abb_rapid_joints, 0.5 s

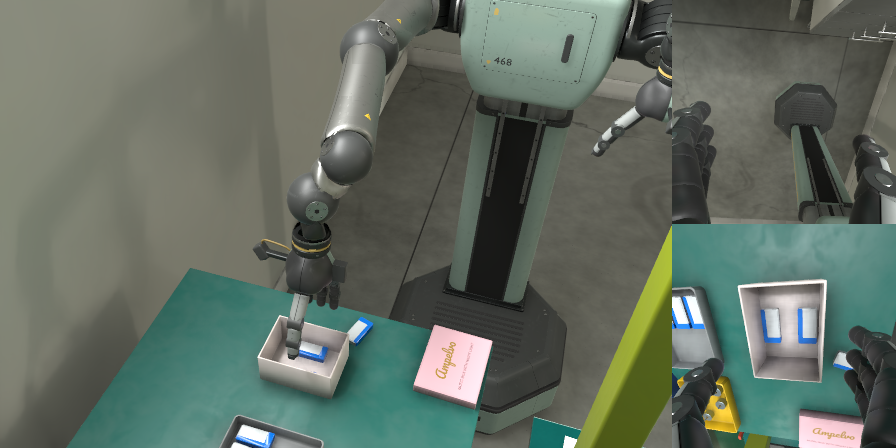R joints 102 8 -130 30 -69 35 -62, 770 -245 111, 18 0 -98, -98 -1 -18, 116, tips 0 -67 145, 23 66 147, 0 66 147, -23 66 147. L joints 156 41 -124 122 -77 46 -108, 408 220 300, 0 0 -100, 0 -100 0, 126, tips 0 76 145, 23 -74 147, 0 -74 147, -23 -74 147. Torso joints 740. Camera 1443 33 991, -70 -24 -67, -32 95 0
T_ROB_R: MoveAbsJ [102.4,7.8,-130.0,30.0,-69.0,34.9,-62.5], vmax, fine, tool0;
T_ROB_R: g_MoveTo 115.9;
T_ROB_R: Set_thumb [0.0,-67.2,144.7];
T_ROB_R: Set_index [23.0,66.3,146.6];
T_ROB_R: Set_middle [0.0,66.3,146.6];
T_ROB_R: Set_ring [-23.0,66.3,146.6];
T_ROB_L: MoveAbsJ [155.7,40.6,-124.2,122.5,-77.0,46.2,-107.8], vmax, fine, tool0;
T_ROB_L: g_MoveTo 126.1;
T_ROB_L: Set_thumb [0.0,75.7,144.9];
T_ROB_L: Set_index [23.0,-74.1,146.5];
T_ROB_L: Set_middle [0.0,-74.1,146.5];
T_ROB_L: Set_ring [-23.0,-74.1,146.5];
Set_torso [740.1];

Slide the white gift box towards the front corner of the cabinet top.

T_ROB_R: MoveAbsJ [99.7,5.2,-134.7,24.7,-66.5,39.4,-61.6], vmax, fine, tool0;
T_ROB_R: g_MoveTo 116.0;
T_ROB_R: Set_thumb [0.0,-67.4,144.6];
T_ROB_R: Set_index [23.0,66.4,146.5];
T_ROB_R: Set_middle [0.0,66.4,146.5];
T_ROB_R: Set_ring [-23.0,66.4,146.5];
T_ROB_L: MoveAbsJ [155.6,40.5,-124.3,122.3,-76.9,46.2,-107.8], vmax, fine, tool0;
